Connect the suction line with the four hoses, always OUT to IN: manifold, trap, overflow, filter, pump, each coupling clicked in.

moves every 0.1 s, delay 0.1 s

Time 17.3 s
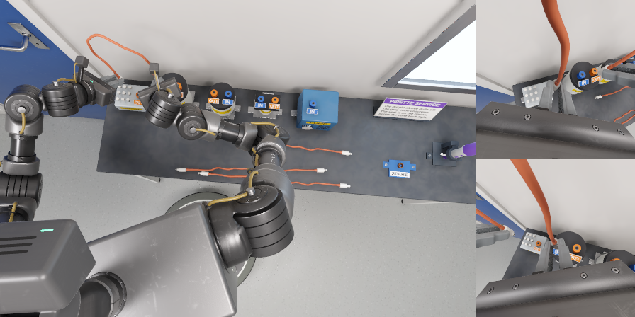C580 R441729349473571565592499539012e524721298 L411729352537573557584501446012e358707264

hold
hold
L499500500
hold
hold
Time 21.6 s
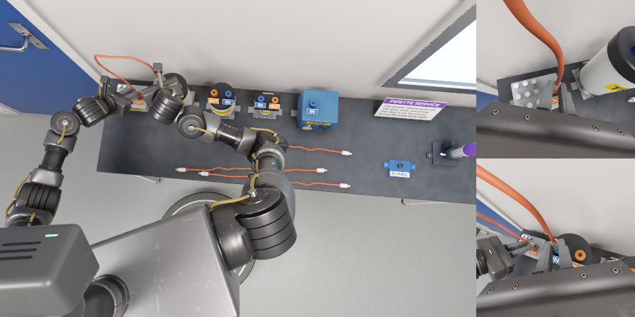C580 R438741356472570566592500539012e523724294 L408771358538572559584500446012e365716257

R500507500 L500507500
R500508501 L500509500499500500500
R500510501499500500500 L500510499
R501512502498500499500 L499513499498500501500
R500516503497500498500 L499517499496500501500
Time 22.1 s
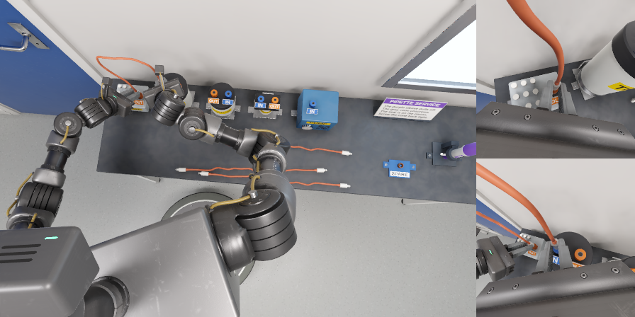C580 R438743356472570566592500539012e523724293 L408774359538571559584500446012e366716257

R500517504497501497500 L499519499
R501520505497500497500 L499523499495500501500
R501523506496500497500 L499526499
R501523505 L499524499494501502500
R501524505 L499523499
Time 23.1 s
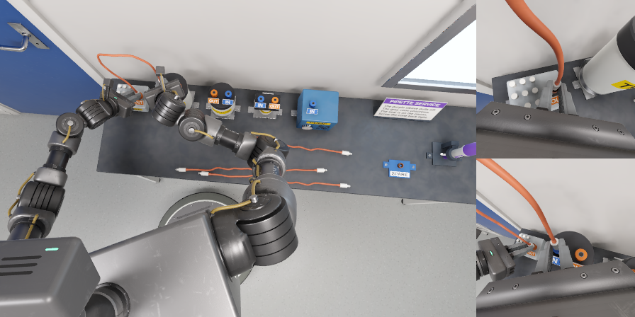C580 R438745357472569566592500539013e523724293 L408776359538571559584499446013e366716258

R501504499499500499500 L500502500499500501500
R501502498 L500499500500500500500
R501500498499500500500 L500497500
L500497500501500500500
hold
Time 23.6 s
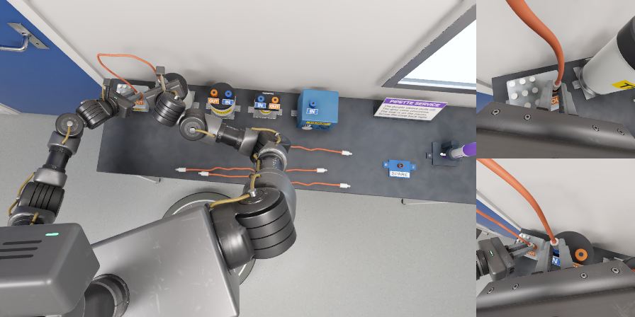C580 R438745357471569566592500539013e524724294 L408776359538571559584499446013e366717257

hold
R501503499499501499500 L500501500499500500500
R501506500498501498500 L500504499498500501500
R501510501497500498500 L500509499498500501500
R501514502496500497500 L499513499497500501500
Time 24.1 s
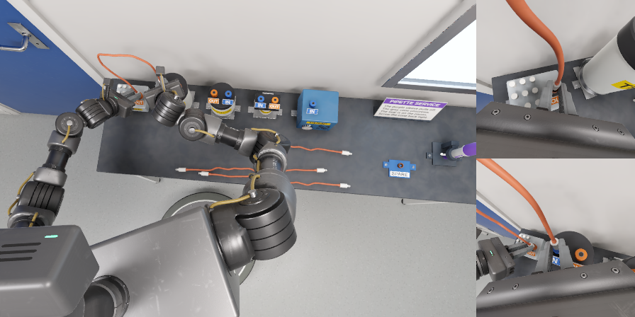C580 R438745357472569566592500539013e523724294 L408776359538572558584499446013e366716258

R501518503496500497500 L499517498496500501500
R501521503495500497500 L498521498495500501500
R501523504495500496500 L498523498
R501524504 L498525498494500502500
hold
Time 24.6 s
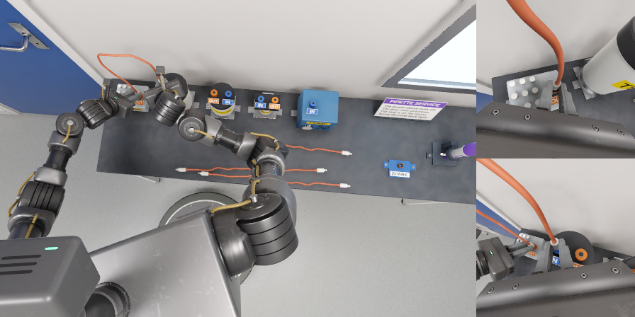C580 R438745357472570566592500539013e522725293 L408776359539571559584499446013e367715259

hold
R502525504494500496500
hold
R502522505
R502522505
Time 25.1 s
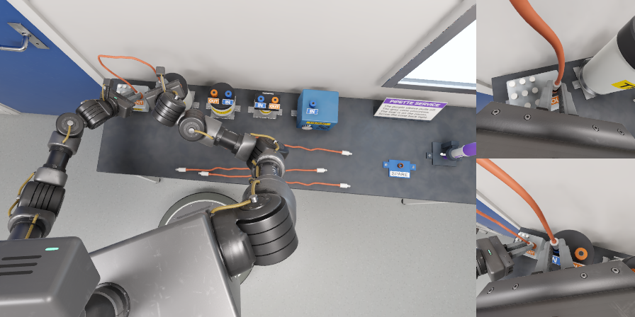C580 R438746356472570566592500539013e522725292 L408776359539571559584499446013e367715259

hold
R502523505
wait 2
R501518504496501497500 L499520498495500502500
R501513502497501498500 L499515499496500501500
R501507501498500498500 L500508499498500501500
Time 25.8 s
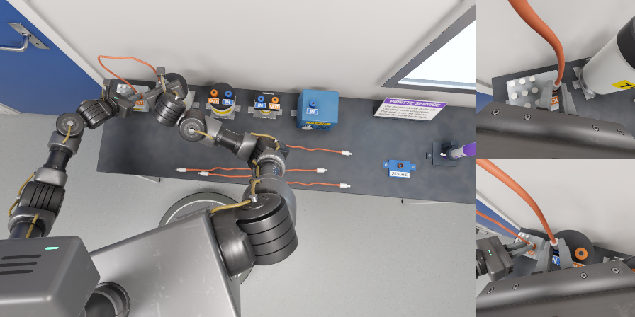C580 R438746356472570566592500539013e523725293 L408776359539571559584499446013e367716258

R500502500499500499500 L500503499499500501500
R500500499500500500500 L500500500500500501500
R500498499 L500497500501500500500
hold
hold
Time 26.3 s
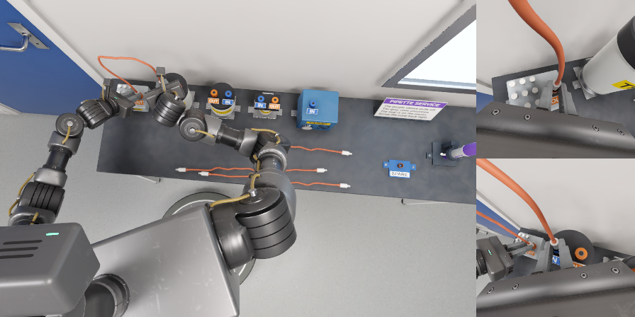C580 R438746356472570566592500539013e524724294 L408776359538571559584499446013e366717257

R500497499500500500517 L501497500501500500517
hold
hold
R501501498
R501502497 L498502497
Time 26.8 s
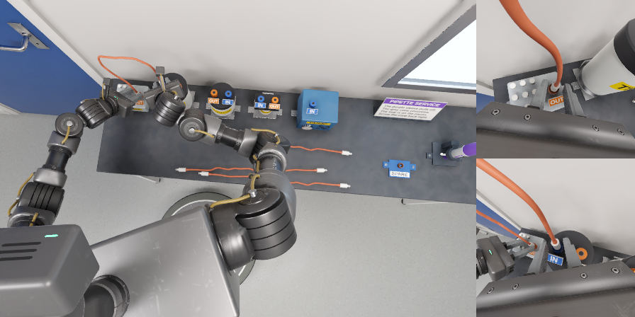C580 R438745356472570566592500539030e524724294 L408774359538571559584500446030e366716257

R505499488 L492500489
R509495478500501501500 L487497478
R509489473499505503500 L490493472500502501500
R507487475497509504500 L498491472500505502500
R503494479497510504500 L508495473
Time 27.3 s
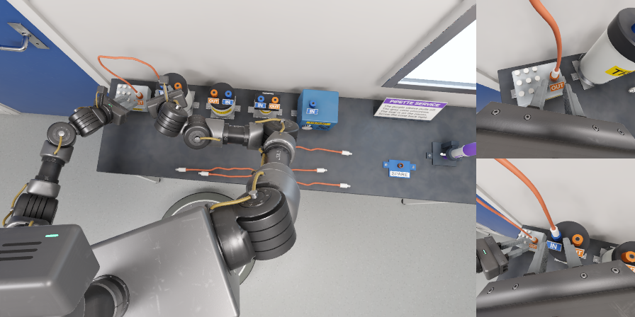C580 R441741345474570567595505531030e531713307 L404771347539572558582502443030e359720248

R500503480497508503500 L516501472
R501509476499504500500 L524504468500499499500
R505510470500500498500 L528504466500498499500
R512506468502495497500 L525503469500497499500e506513475
R516502469502491496500 L520501476
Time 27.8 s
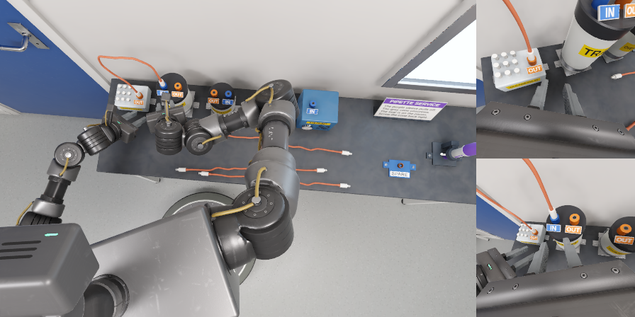C580 R444744332476569568595503531030e526695324 L416773332538571559584501445030e361727234

R517498475501491496500 L512500484500498499500
R514497481501493497500 L507500490
R508498489500495499500 L503500495
hold
hold
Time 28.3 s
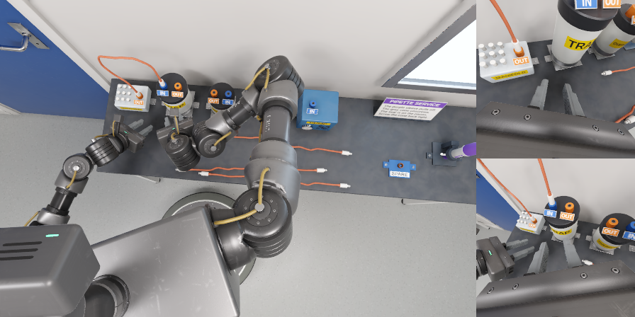C580 R449743325472569566592500539030e527685330 L419772328538571559584500446030e361729230

hold
hold
B496500506
B490500517
B482499533
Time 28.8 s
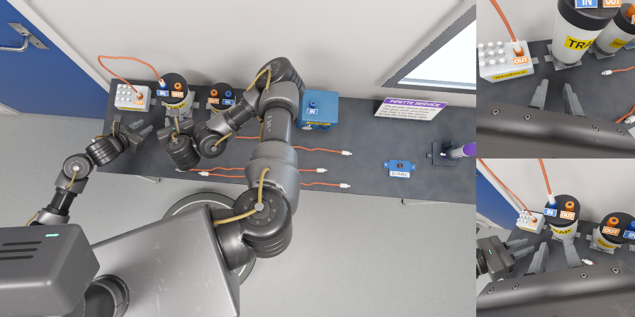C580 R448743325471570566592500540030e527685328 L418773327538571559585500447030e362729227

R499498497 L500499497 B474499549
L498499497 B467498562
B462497572
B456496582
L500500499 B453495586
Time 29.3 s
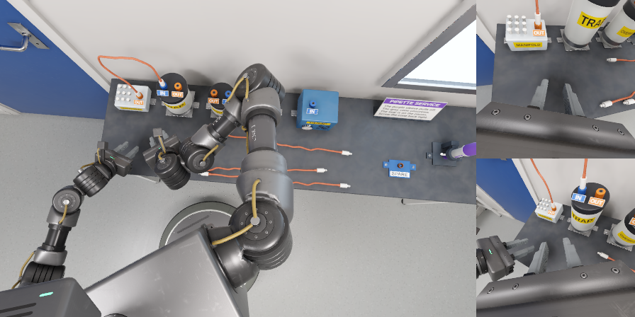C580 R433743305459570559582500557030e509685324 L403773301526571565593500464030e366729193

R500500499 B451494589
B450494589
B449494586
L501499500 B451494581
B453495575
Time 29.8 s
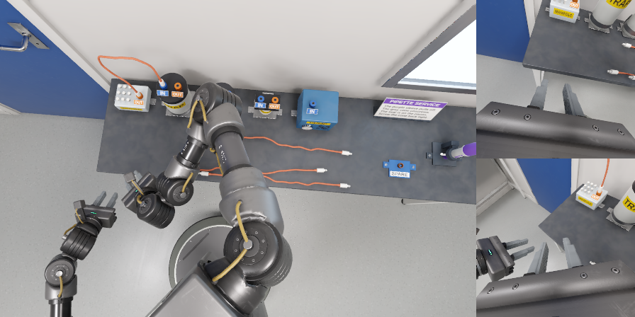C580 R416743270443570544561500579030e483686312 L389772257505571570600500493030e386729144

R501500501 B457495567
B462496558
B470497547
R500501502 L500501502 B476497535
L500501503 B484498524
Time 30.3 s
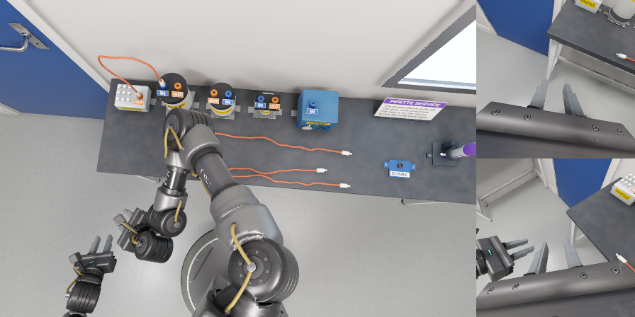C580 R412743243435569531543500590030e469685299 L388772225489571570599500515030e409729114

B491498512
R500501502 B498498500
L499501502 B500498492
B501498483
B500498474
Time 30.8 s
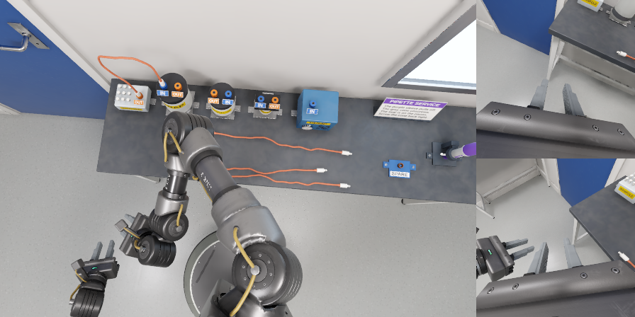C580 R415743245436570533545500589030e472685298 L391773228492571570599500512030e410729114

R502499500 B500498463
L502500501 B500498454
B500498445
R500500501500501500500 B500498438
R500500501 B500498432
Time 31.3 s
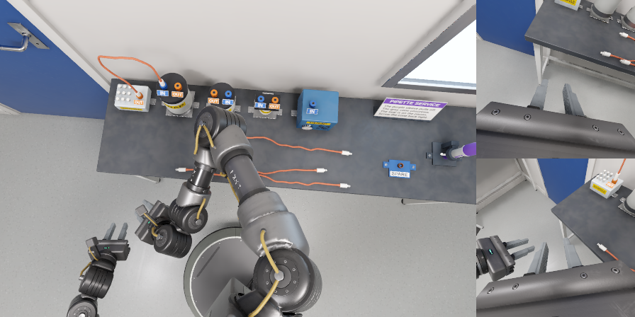C580 R431743257442570543560500580030e496685300 L404773245503571570600500496030e404729131

R501500500 B500498426
L501499500 B499498422
B499498418
B499498415
B499498413
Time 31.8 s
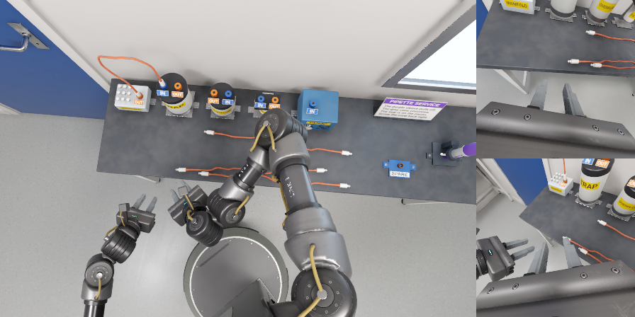C580 R461743272457570558580500560030e536685295 L431773268523571567595500468030e400729158

B499498415
B499497414
B499497418
B498497423
B498497426
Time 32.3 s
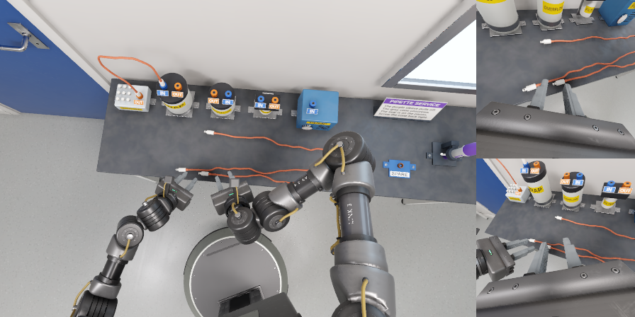C580 R499743279477570568595500531030e574685278 L469773284543571556580500439030e403729188

B498497431
B498497438
B497497445
L499500500 B497497453
B498497461
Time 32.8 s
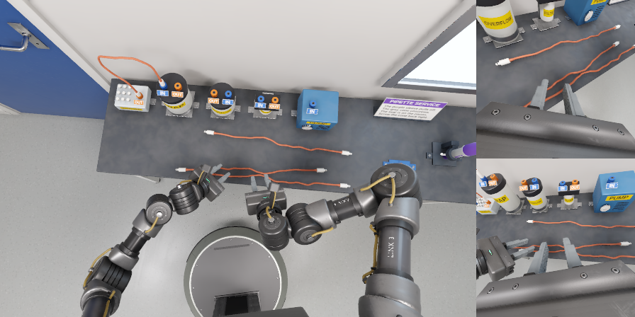C580 R521743276491570571599500513030e597685259 L493773287552571547567500426030e411729207

B498497470
R499500501 L499500500 B498496481
R498500501 L498500500 B498496492
hold
hold
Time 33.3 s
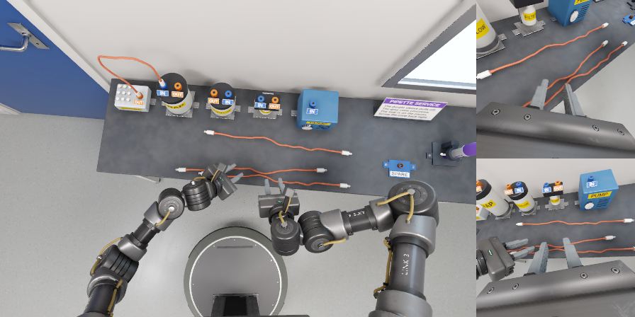C580 R528743274495570572600500507030e603685253 L500773286555571544562500422030e414729212

hold
R500500500500499500500 L500500500
hold
hold
hold
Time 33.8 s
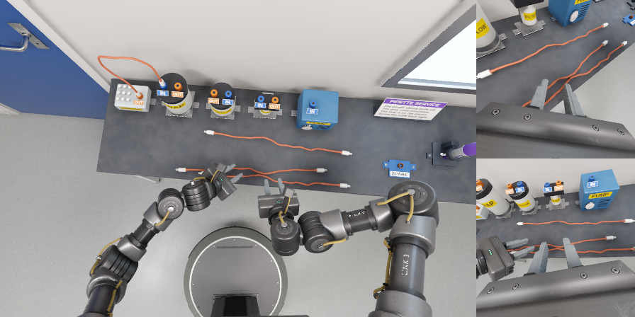C580 R528743274494570572600500508030e603685253 L500773286555571544562500422030e414729212

R503503501500498493500 L495501503505502504500 B500500500
R507506502500495485500 L490502507510503509500
R511510503500492479500 L485502510513504514500
R514511504499490475500 L481502512515505518500
R519513506497488473500 L478502513516506521500
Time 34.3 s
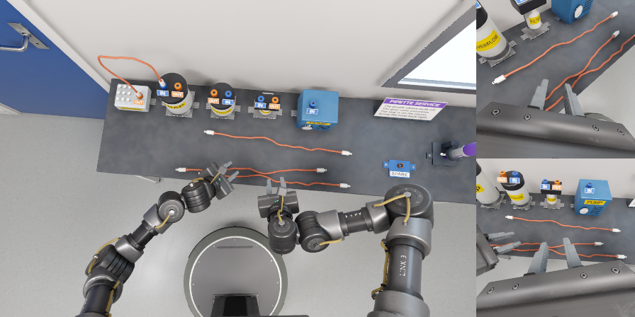C580 R532746276506570571595474518030e602690250 L494773290545572553555524420030e410728213

R522515507496486472500 L478502513515505523500
R525516509495485472500 L478500514513504525500
R527516510494485473500 L477500514511504526500
R529517511492484474500 L476500514509504527500
R529518512491484474500 L476501513507503527500
